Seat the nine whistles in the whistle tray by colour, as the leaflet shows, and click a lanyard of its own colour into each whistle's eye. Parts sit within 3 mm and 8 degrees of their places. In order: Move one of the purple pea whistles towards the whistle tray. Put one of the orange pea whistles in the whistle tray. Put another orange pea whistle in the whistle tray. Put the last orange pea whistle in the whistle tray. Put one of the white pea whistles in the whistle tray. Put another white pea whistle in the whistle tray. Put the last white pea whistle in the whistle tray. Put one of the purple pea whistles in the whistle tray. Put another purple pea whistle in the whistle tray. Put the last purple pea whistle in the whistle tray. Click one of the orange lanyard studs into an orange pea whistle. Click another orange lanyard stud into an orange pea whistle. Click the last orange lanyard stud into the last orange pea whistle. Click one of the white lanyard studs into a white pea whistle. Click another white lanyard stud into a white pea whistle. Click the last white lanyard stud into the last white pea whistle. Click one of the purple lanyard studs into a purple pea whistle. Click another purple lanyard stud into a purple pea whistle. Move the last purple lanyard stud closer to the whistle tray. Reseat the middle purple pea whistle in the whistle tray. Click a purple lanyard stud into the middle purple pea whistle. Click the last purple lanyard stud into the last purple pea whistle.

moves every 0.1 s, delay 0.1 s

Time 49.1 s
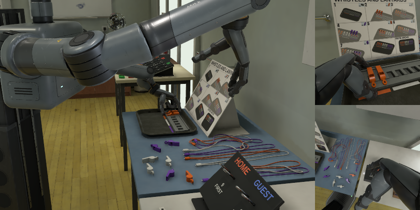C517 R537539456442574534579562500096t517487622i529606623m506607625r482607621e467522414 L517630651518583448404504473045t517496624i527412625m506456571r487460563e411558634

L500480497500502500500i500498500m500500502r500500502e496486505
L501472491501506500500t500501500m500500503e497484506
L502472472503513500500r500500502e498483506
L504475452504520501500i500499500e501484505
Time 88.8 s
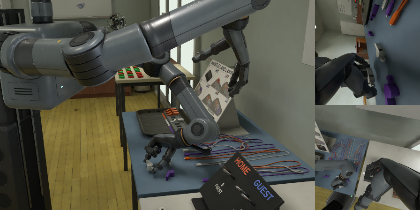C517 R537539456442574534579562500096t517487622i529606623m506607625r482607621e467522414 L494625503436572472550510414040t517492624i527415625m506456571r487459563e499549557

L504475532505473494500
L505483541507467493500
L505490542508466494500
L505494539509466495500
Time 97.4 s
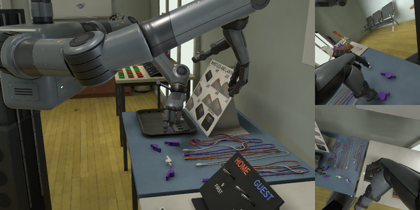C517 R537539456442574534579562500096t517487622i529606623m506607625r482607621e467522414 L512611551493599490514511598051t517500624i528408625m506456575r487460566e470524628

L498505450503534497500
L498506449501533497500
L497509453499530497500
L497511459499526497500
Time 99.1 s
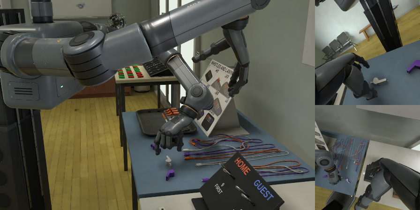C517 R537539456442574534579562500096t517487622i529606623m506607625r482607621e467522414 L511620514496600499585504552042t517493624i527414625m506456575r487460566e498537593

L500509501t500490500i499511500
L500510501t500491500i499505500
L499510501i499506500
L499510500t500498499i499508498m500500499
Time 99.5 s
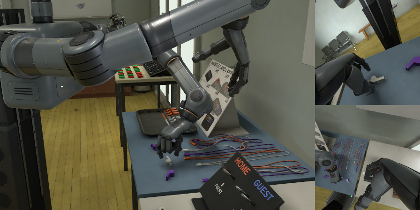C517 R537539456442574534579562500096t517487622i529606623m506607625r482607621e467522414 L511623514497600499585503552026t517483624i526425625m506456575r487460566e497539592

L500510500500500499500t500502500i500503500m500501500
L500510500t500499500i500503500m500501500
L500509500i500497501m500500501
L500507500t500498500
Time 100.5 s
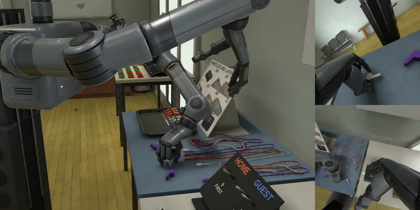C517 R537539456442574534579562500096t517487622i529606623m506607625r482607621e467522414 L511630514498600499585503552021t517479624i526428625m506456575r487460566e497542590

hold
Lt500496500i499506500
Lt500496500i500506500
Lt500496500i500506500
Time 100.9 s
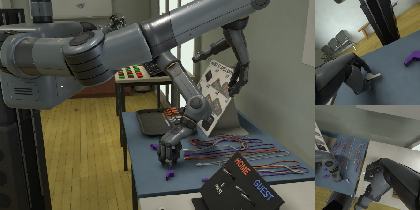C517 R537539456442574534579562500096t517487622i529606623m506607625r482607621e467522414 L511630514498600499585503552014t517475623i525433625m506456575r487460566e497542590

Lt500496500i500506500
Lt500500499i500502499
Lt500496499i499506498m500500498r500500499
Lt501494498i500507497m500500497r500500497
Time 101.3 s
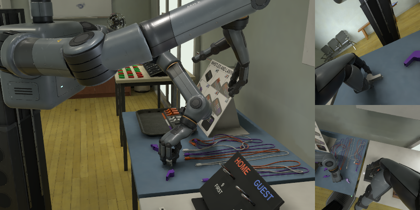C517 R537539456442574534579562500096t517487622i529606623m506607625r482607621e467522414 L511630514498600499585503552008t517472624i525438626m506456575r487460566e497542590

hold
Lt501493499m500500497r500500497
Lm500500497r500500497
Lm500500497
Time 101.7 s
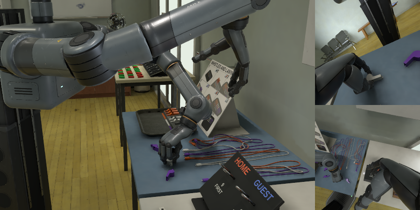C517 R537539456442574534579562500096t517487622i529606623m506607625r482607621e467522414 L511630514498600499585503552008t516472623i525440625m506456572r487460563e497542590

Lm500500497r500500497
L499499500
L499494500m500500497r500499498
L500489500500498500500
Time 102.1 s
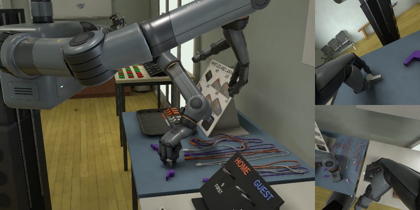C517 R537539456442574534579562500096t517487622i529606623m506607625r482607621e467522414 L511630514497600499585503552008t516472623i525440625m506456569r487460560e497542591

L500487500500489500500
L500487501500478500500m500499498r500499499
L500489501500469501500
L501492501499463501500
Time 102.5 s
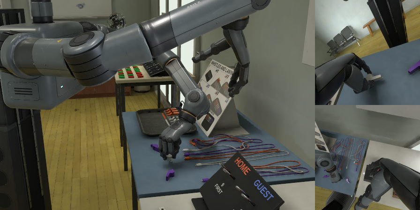C517 R537539456442574534579562500096t517487622i529606623m506607625r482607621e467522414 L511625514498600499575502566008t516472623i525440625m506456566r487459559e496539596

L502497501499462500500
L503501502500462500500
L502504501500462500500
L501506501499464500500e496483508
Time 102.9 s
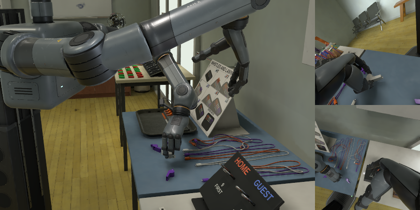C517 R537539456442574534579562500096t517487622i529606623m506607625r482607621e467522414 L512623515499600497528503596008t516472623i525440625m506455565r487458558e490535608

L500511501499473500500e500486502
L500514500500484500500
L500513500500493500500
L500508500
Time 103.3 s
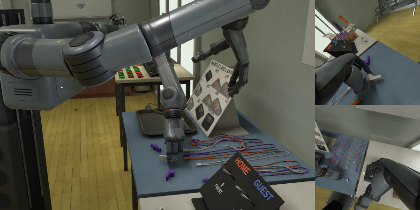C517 R536539456442574534579562500096t517487622i529606623m506607625r482607621e467522414 L512627515500600496490504599008t516472623i525440625m506455565r487458558e489530609

L499505501t503493498
hold
hold
hold
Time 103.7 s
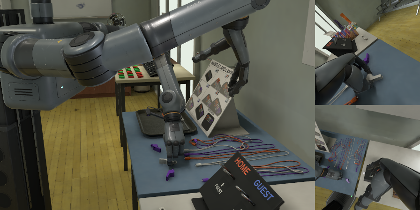C517 R537539456442574534579562500096t517487622i529606623m506607625r482607621e467522414 L512630515500600496486504599008t517472623i525440625m506455565r487458558e490531609

Lt501496499i500505499
Lt500499500i500502500
Lt500501500i500499500
Lt500501500
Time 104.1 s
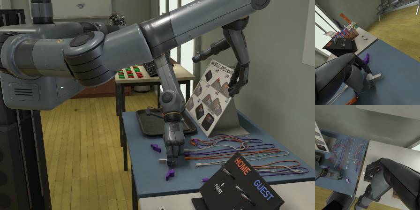C517 R537539456442574534579562500096t517487622i529606623m506607625r482607621e467522414 L512630515500600496486504599009t517472623i525439625m506455565r487458558e490531609

Lt500502500i500498500
L500499500t500502500i500498500
L500494500t500506500i501493500m500500502r500500501
L500489500500501499500t500511500i501487500m500501505r500501504
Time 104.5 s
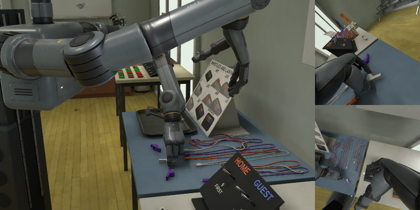C517 R537539456442574534579562500096t517487622i529606623m506607625r482607621e467522414 L512630515500600496486504599012t517474623i525437625m506455565r487458558e490531609

L499485500500508496500t500515500i502483500m500500506r500502506
L498484500500517492500t500518500i502482500m500500506r500501506
L498486500498524488500t500518500i502482500m500500505r500501504
L498490501497528487500t500512500r500500503
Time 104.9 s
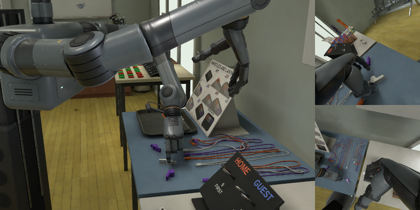C517 R537539456442574534579562500096t517487622i529606623m506607625r482607621e467522414 L512625515504600496495504600030t517486623i526423625m506456570r487459563e488529611

L498493502496530487500
L498493502494530487500m500500501
L499493502492530487500
L499494503490530488500
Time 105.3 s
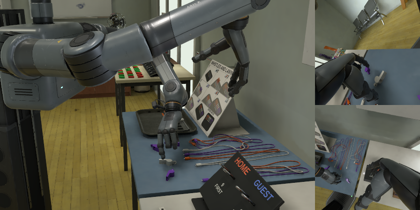C517 R537539456442574534579562500096t517487622i529606623m506607625r482607621e467522414 L512620515520597486538506592052t517500623i528408625m506456574r487460567e484536615

L499495503489531490500
L500495503488531491500
L500494503487530492500
L500495503487530493500
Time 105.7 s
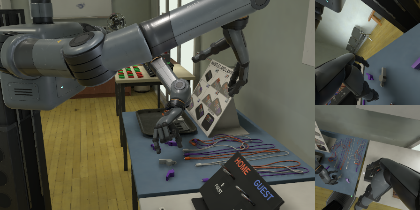C517 R536539456442574534579562500096t517487622i529606623m506607625r482607621e467522414 L511617516522588458580509560052t517500623i528408625m506456575r487460567e481543617

L499500503486530495500
L499505503486529497500
L501508502487527499500
L502508501489524500500
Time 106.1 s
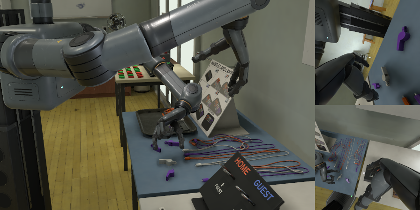C517 R536539456442574534579562500096t517487622i529606623m506607625r482607621e467522414 L510616517507577436597510522052t517500623i528408625m506456575r487460567e483549612

L501507500492516501500
L501504500496508500500
L500502500499503500500
hold
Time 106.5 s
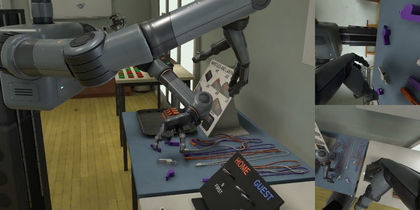C517 R537539456442574534579562500096t517487622i529606623m506607625r482607621e467522414 L510618517486566426599512491052t517500623i528408625m506456575r487460567e487554604

hold
hold
hold
L499503500
L499507501500499500500
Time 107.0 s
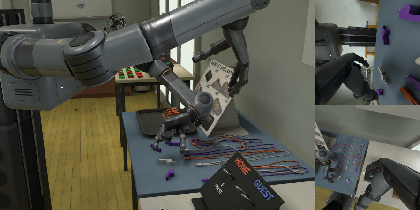C517 R537539456442574534579562500096t517487622i529606623m506607625r482607621e467522414 L510619517485566426599511489052t517500623i528408625m506456575r487460567e487554604

L498514501500497499500
L498519501500496499500
L498519500500497500500
L499517500500498500500
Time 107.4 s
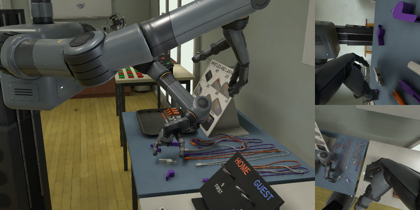C517 R537539456442574534579562500096t517487622i529606623m506607625r482607621e467522414 L510624517488566426599510493052t517500623i528408625m506456575r487460567e486557604

L500512500
L500507500
hold
L500501500
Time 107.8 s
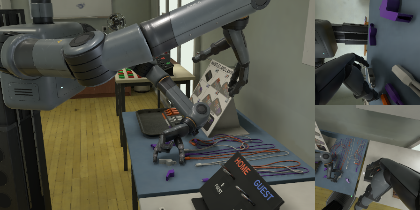C517 R537539456442574534579562500096t517487622i529606623m506607625r482607621e467522414 L509630517489566425599511495052t517500623i528408625m506456575r487460567e485559603

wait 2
Lt500497500i500502500
Lt500491500i499508500
Lt500487500i499511500
Lt500498500i500501500
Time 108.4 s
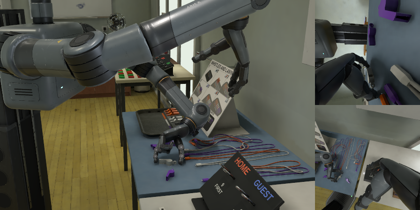C517 R537539456442574534579562500096t517487622i529606623m506607625r482607621e467522414 L509630517489566425599510495048t517498623i527410625m506456575r487460567e485560602

Lt500497500i500501500m500500499r500500498
Li500502500m500500498
Lt501497500m500500497r500500497
hold
Lt500498500
hold
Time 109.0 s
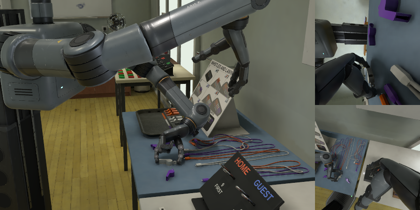C517 R537539456442574534579562500096t517487622i529606623m506607625r482607621e467522414 L509630517489566425599511495040t517492623i527415625m506456572r487460564e485560602

Lm500500499
L500499500
L499495500
L499488501500499500500
L499478504502494500500e497483516
L500470511505488500500
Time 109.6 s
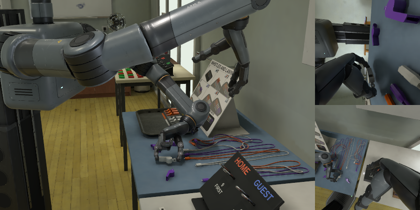C517 R537539456442574534579562500096t517487622i529606623m506607625r482607621e467522414 L509626517490566426599511497040t516491623i527415625m506456571r487460564e485558604

L500471526510479501500
L500478540513471502500
L501485545513468504500
L501492542512468505500
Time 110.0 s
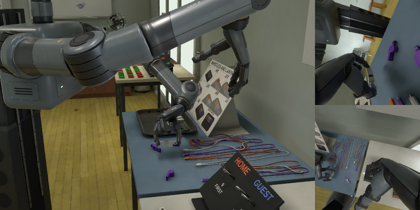C517 R537539456442574534579562500096t517487622i529606623m506607625r482607621e467522414 L510616528511576436596510527040t516491623i527415625m506456571r487460564e477545620

L502496539512468507500
L503497537511467509500
L504498536510467510500
L504499535509468511500
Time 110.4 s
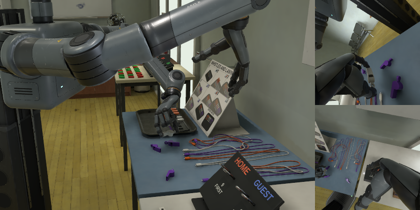C517 R537539456442574534579562500096t517487622i529606623m506607625r482607621e467522414 L512614549529589465564509576040t516491623i527415625m506456571r487460564e462531632

L504500534507468512500
L504499533505468513500
L505499534504467514500
L505499534503467514500
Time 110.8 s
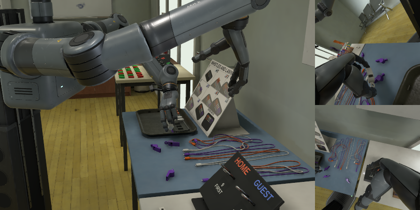C517 R537539456442574534579562500096t517487622i529606623m506607625r482607621e467522414 L514614565523597487519508598040t516491623i527415625m506456571r487460564e454521636

L505500534501468514500
L505500535499467514500
L506500535497467513500
L506500536495467513500
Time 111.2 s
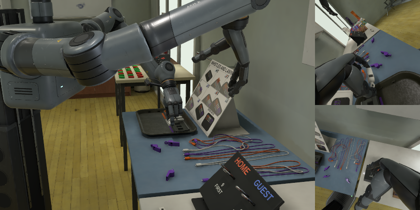C517 R537539456442574534579562500096t517487622i529606623m506607625r482607621e467522414 L516614580505600495467507594040t516491623i527415625m506456571r487460564e447514636

L505500537494468512500
L504501538493468511500
L504501539491467510500
L505500540489467508500
